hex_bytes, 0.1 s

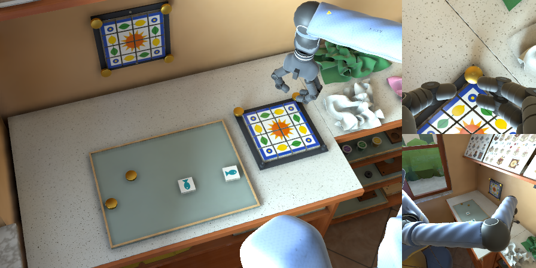R 321 1310 1111, 0 100 0, 87 1 -49, 30, tips 0 -31 159, 15 22 161, -15 22 161. Base. Camera 1358, 1 81 59, 100 -1 0

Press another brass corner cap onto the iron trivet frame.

6F97657D57FE803820BD8800800800800800800800800800800800800
